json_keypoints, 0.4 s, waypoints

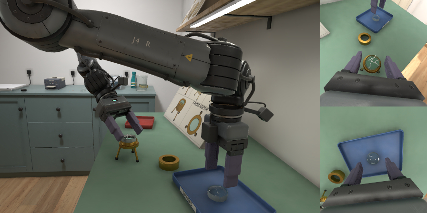R 502 -358 66, 0 0 -100, -4 -100 0, 66. L 354 -103 84, 36 -67 -64, -88 -47 0, 66. Base. Camera 218 -729 317, 34 91 -23, 94 -34 2
{"right": {"points": [501.8, -358.0, 185.7, 503.5, -315.2, 65.6, 500.2, -401.1, 65.7]}, "left": {"points": [310.7, -21.6, 161.1, 316.0, -122.8, 83.7, 391.9, -82.3, 83.8]}, "base": [0.0, 0.0, 0.000]}

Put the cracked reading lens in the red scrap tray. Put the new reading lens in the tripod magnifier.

{"right": {"points": [501.3, -357.0, 143.1, 503.1, -314.2, 23.0, 499.9, -400.1, 23.1]}, "left": {"points": [310.9, -22.7, 157.7, 316.2, -123.9, 80.4, 392.1, -83.4, 80.5]}, "base": [0.1, 0.2, 0.000]}
